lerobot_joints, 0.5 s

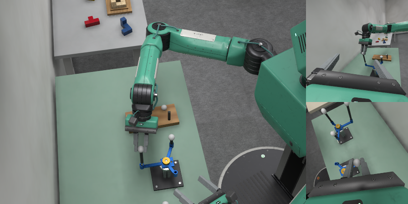R joints 89 49 -76 104 -88 72 3, 641 -172 1021, 31 42 -85, 79 -61 -1, 23. L joints 44 8 0 108 84 -85 127, 604 93 1138, 24 -97 -7, -88 -18 -43, 110. Torso joints 553. Camera 1011 638 2488, -28 -53 -80, -87 50 -3
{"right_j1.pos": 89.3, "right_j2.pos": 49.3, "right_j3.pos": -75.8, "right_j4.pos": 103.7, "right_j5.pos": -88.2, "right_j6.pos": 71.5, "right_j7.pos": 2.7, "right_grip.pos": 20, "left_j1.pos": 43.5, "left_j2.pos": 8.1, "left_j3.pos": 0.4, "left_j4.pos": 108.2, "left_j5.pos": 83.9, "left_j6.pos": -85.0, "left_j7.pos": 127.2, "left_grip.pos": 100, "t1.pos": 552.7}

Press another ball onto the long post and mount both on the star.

{"right_j1.pos": 88.8, "right_j2.pos": 49.8, "right_j3.pos": -75.9, "right_j4.pos": 103.8, "right_j5.pos": -88.3, "right_j6.pos": 71.2, "right_j7.pos": 2.2, "right_grip.pos": 0, "left_j1.pos": 43.5, "left_j2.pos": 8.1, "left_j3.pos": 0.4, "left_j4.pos": 108.2, "left_j5.pos": 83.9, "left_j6.pos": -85.0, "left_j7.pos": 127.1, "left_grip.pos": 100, "t1.pos": 552.7}
